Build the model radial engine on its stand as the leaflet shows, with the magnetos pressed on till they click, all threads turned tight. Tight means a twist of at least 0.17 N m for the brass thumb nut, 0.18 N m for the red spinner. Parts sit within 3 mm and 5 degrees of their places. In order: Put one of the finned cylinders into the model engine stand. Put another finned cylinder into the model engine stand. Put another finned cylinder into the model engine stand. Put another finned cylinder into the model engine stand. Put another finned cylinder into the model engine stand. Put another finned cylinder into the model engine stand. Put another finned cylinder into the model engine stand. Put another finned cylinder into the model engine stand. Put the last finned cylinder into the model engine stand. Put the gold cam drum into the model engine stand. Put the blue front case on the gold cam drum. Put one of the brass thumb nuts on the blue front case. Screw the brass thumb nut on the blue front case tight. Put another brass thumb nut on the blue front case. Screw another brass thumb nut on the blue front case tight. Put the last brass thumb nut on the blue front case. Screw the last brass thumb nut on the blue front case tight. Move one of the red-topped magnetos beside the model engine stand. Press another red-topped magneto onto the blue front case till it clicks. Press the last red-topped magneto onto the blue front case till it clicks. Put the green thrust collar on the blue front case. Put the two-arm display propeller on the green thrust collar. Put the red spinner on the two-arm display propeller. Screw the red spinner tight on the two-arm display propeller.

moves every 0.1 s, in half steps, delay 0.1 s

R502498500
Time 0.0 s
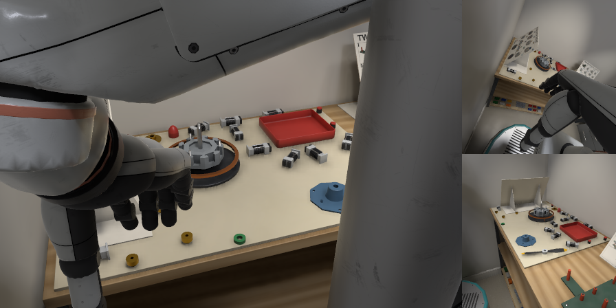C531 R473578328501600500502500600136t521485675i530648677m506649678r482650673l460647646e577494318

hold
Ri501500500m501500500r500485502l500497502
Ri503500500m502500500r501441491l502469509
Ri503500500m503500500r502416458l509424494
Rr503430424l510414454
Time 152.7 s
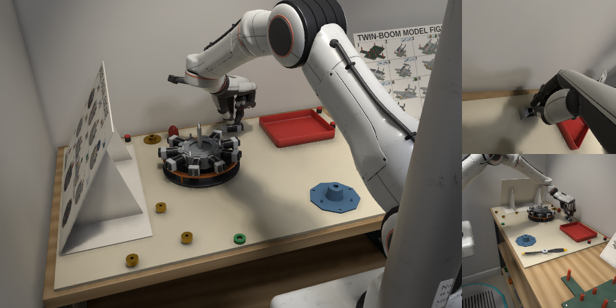C531 R498641539510598519544478587000t522562675i534575678m507573678r486559583l469558575e531540416

R502498498t503525489r500501496
Rt504526488i497486494m500488493l500501497
Rt504526488r500502498l500501498
Rt504525489i496486494m502489494
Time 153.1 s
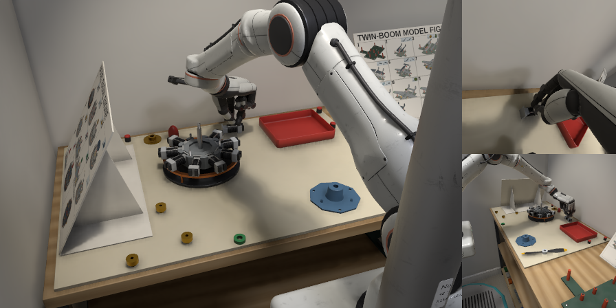C531 R498641538511598519544478587000t521566673i534574677m505570676r486560581l469559573e531540416

R502486500t503519491i496489495m503493496r500501500l500500501
R504464498500498500500t501498499i498501499m503506500r500498506l501499502
R508454498496488502500t499477503i499515500m502522503r500495508l501498506
R512462499492474504500t499472504i500520502m501523503r500498507l501498506
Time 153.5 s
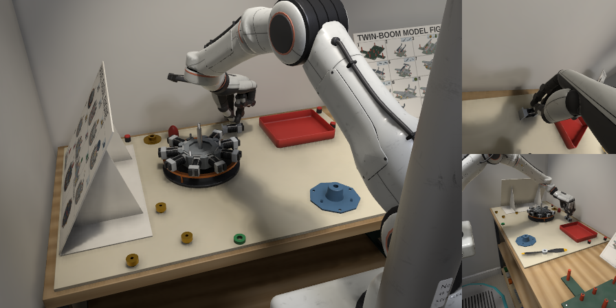C531 R498638538511598519543478588000t523568672i536576678m507570675r486561581l468559573e531538415

R518480499490464506500t498471504i500515501m501519503
R518490499486456505500t499484501i499509500m501511501r500500503l500500503
R518496499486456503500r500500503l500500502
R516494501490460504500l501500502
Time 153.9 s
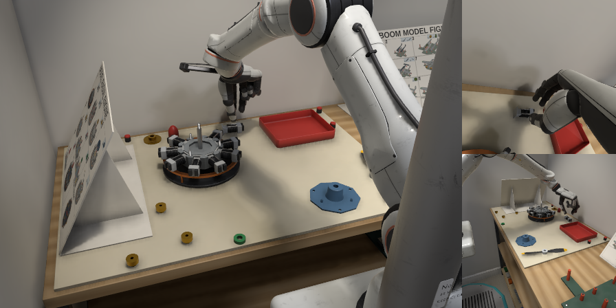C531 R501633538504599512520487597034t521539676i535595679m508593678r486558589l469557579e539531413

R516496501490464504500t500500501r500500503l501500502
R514496501492470502500l500500502
R510496500492474502500r500499502
R508496500494478502500l500499502
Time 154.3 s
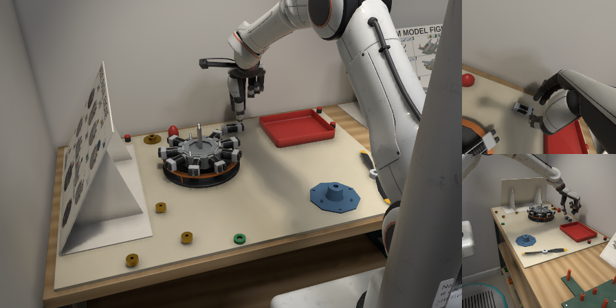C531 R503633538501600505493495600040t521536677i534597678m509597678r486558592l469557582e546529414

R508498500494482502500r500500501l501499501
R506498498496484500500l501499501
R504498498496488500500l501499501
R504498498498492502500
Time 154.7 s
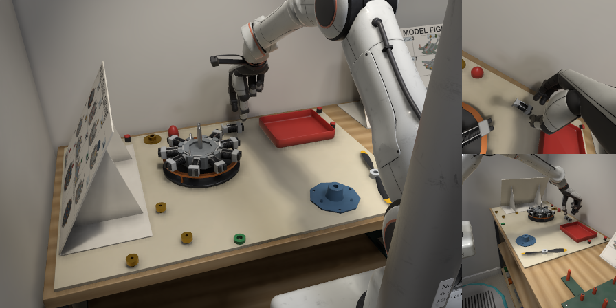C531 R504633538501600501478500597039t521537677i534597678m509597678r486557594l470556584e548530415

R504498500498494502500
hold
hold
hold
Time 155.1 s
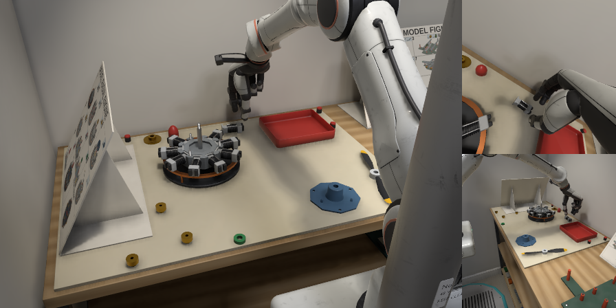C531 R505632538500600499473501596039t521537677i534597678m509597678r486557594l470555585e549530416

hold
hold
R500498496
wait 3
R488508503500504500500
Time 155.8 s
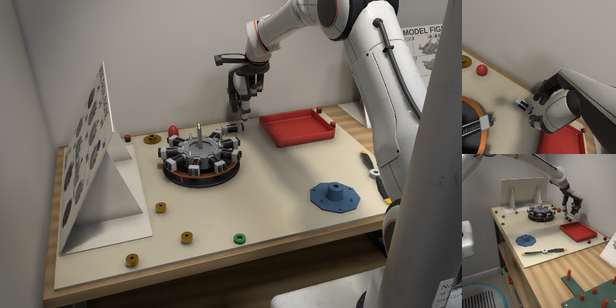C531 R505633538500600499473501596039t521537677i534597678m509597678r486557594l470555585e549530416

R474520509500508500500
R474536507500506500500
R482540505502504500500
R492538502i500499500
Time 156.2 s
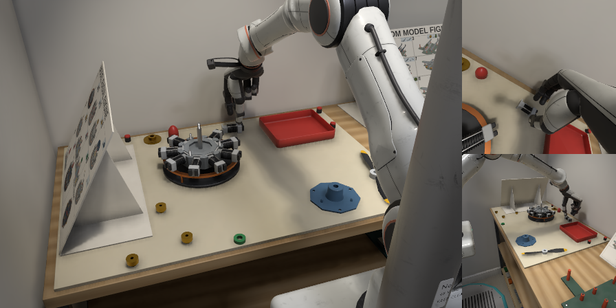C531 R500637539500600498477502597039t521537677i534597678m509597678r486557594l470555585e546534418

R500532500
R504526498
R502518498
R500508498
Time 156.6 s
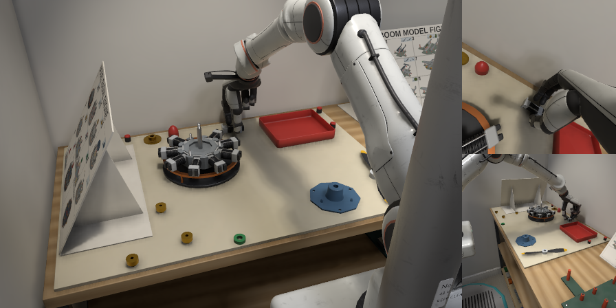C531 R499645540500600499478501597039t521537677i534596678m509597678r486557594l470555585e545537420

hold
hold
R502498498t500503500i500497500m500496500
Rt500509500i500491500m500491500
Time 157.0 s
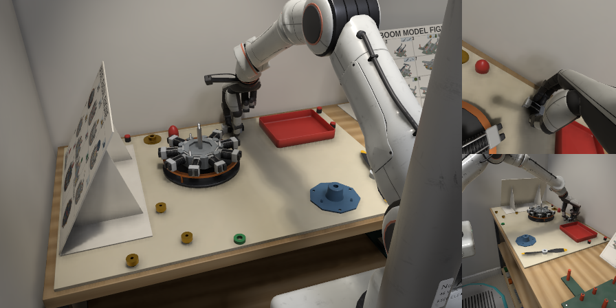C531 R499646539500600499478501597039t521537677i534596678m509597678r486557594l470555585e544537421

Rt500502500i500499500m500499500
Rt501510498i499495499m500495498r500500498l500500498
Rt500502500i500497500m500496500r499500500l501500500
Rt500503500i500495500m500495500l500500501
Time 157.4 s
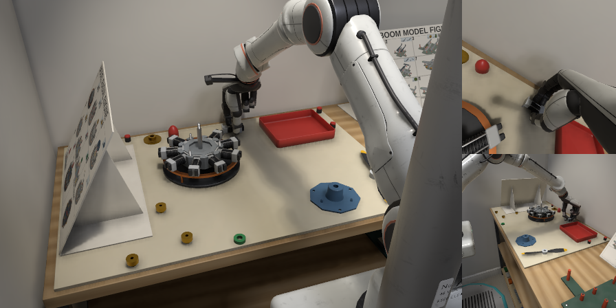C531 R499646539500600499478501597024t522545676i533590678m509591677r486557593l470555584e544537421

Rt499498500i501500500m500501500r500500501l500500501
Rt501512496i499496498m500496497r500500498l500501498
Rt502525491i498490496m499490495r500500496l501500496
Rt503530489i497485495m499486494r500500496l501501496
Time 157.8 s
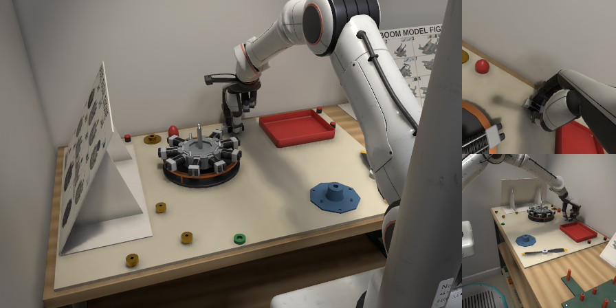C531 R499646539500600499478501597020t522547675i534588677m509589677r486557593l470556583e544537421

R502494498m499486494r500500496l501501496
R502476498r500500496l501501496
R500454498r500501496
R494438494498492500500r500501496l500501497
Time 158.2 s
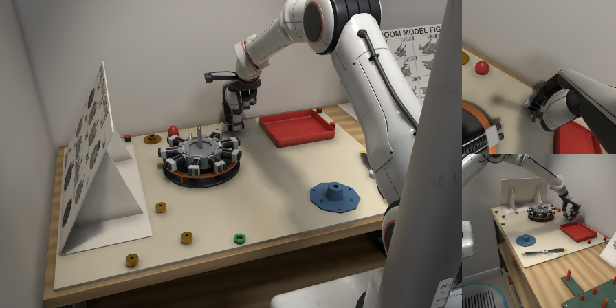C531 R499643539500600499478501597018t522548675i533587677m508588677r486557587l470557578e545537420

R489434487496480498500r500501496l500501497
R485448481496470498500
R479464475496462498500r500501496l500501497
R473478471494454496500
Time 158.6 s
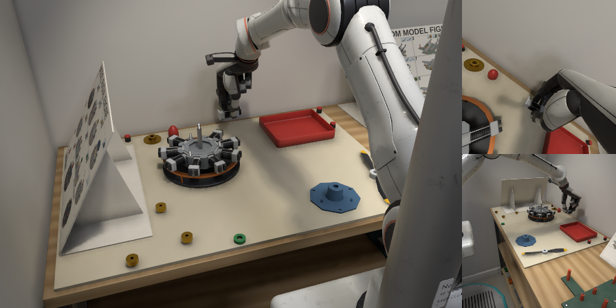C531 R496631536502600497461503592018t522548675i533587677m508588677r486558583l470558575e546533417

R471482469494450496500
R469482469494448496500t502527490r499502499l500501499
R469484469494450496500
R470484467494450496500
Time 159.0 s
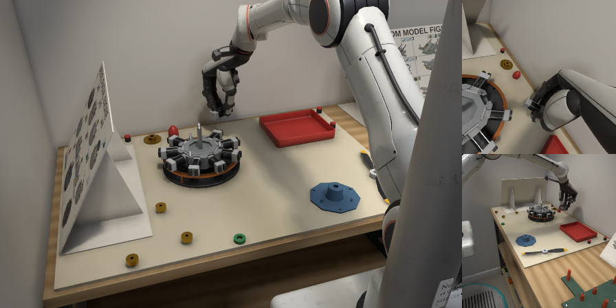C531 R490627530508600496430508571018t521548675i533587677m508588677r486560580l469559573e546533418

R470484465494450496500
R470482465494448496500
R470484465496448494500
R472484467496450494500
